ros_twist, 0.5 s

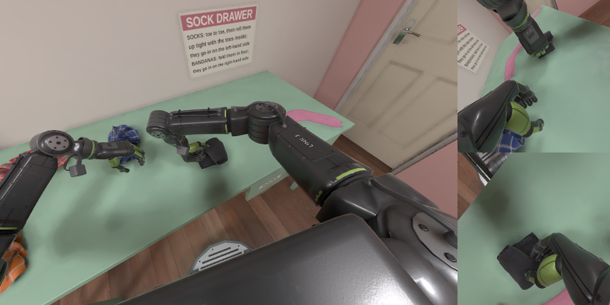R 492 -48 235, 28 -80 -52, -18 49 -85, 27, tips 15 26 124, 21 68 125, 4 68 125, -13 68 122, -28 70 109. L 507 225 232, 1 0 -100, -39 92 -1, 38, tips 15 -20 124, 21 -73 125, 4 -73 126, -12 -73 122, -28 -76 109. Base. Head -18 52. Camera 95 -21 723, 58 -19 -79, -31 -95 0

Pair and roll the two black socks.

right_twist: {linear: {x: -0.013, y: 0.035, z: 0.038}, angular: {x: 0.42, y: 0.14, z: -0.05}}
right_gripper: {position: 0.030}
right_thumb: {thumb_x: 0.001, thumb_y: -0.002, thumb_z: -0.001}
right_index: {index_x: 0.000, index_y: 0.000, index_z: 0.000}
right_middle: {middle_x: 0.000, middle_y: 0.002, middle_z: 0.000}
right_ring: {ring_x: 0.000, ring_y: 0.002, ring_z: 0.000}
right_little: {little_x: 0.000, little_y: 0.000, little_z: 0.000}
left_twist: {linear: {x: 0.000, y: 0.000, z: 0.000}, angular: {x: 0.00, y: 0.00, z: 0.00}}
left_gripper: {position: 0.038}
left_thumb: {thumb_x: 0.000, thumb_y: 0.000, thumb_z: 0.000}
left_index: {index_x: 0.000, index_y: 0.000, index_z: 0.000}
left_middle: {middle_x: 0.000, middle_y: 0.000, middle_z: 0.000}
left_ring: {ring_x: 0.000, ring_y: 0.000, ring_z: 0.000}
left_little: {little_x: 0.000, little_y: 0.000, little_z: 0.000}
cmd_vel: {linear: {x: 0.000, y: 0.000}, angular: {z: 0.000}}
head: {pan: 0.00, tilt: 0.00}
